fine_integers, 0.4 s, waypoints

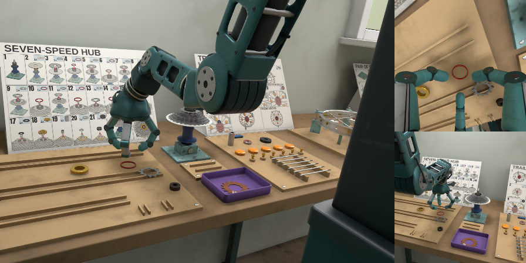R 525 27 36, 0 0 -100, -87 -50 0, 48, tips 0 -32 137, 28 16 137, -28 16 137. Base. Camera -198 317 367, 79 -53 -32, -52 -84 11
52540,2709,3620,27143,-15770,47,4812,0,-3249,13687,2795,1614,13671,-2798,1615,13652,0,0,0

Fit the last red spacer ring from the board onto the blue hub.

52482,2716,-333,27156,-15742,27,4894,0,-3242,13745,2846,1585,13683,-2846,1585,13664,-3,2,0
